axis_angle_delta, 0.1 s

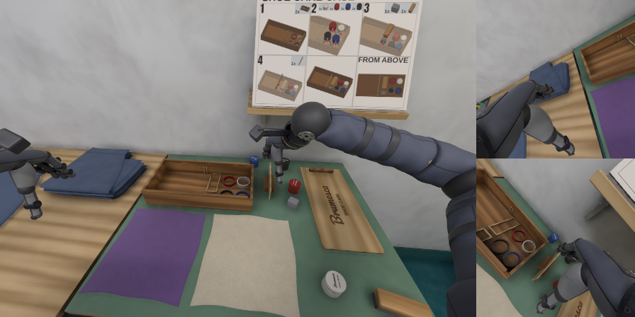R 531 -204 976, 0 0 -100, 100 0 0, 96, tips 15 -12 123, 21 106 124, 4 106 125, -13 107 122, -28 104 102. L 487 327 1026, 0 0 -100, -100 0 0, 96, tips 15 12 123, 21 -106 124, 4 -106 125, -13 -107 122, -28 -104 102. Base. Head -11 37. Camera 137 -17 1323, 78 -16 -60, -20 -98 0

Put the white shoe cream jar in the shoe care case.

right position: -0.1 0.0 0.0; rotation: -0.20 -0.98 -0.06 0.1
left position: -0.1 0.0 0.0; rotation: 0.02 -1.00 0.06 0.1
base: 0.4 0.0 -5.7
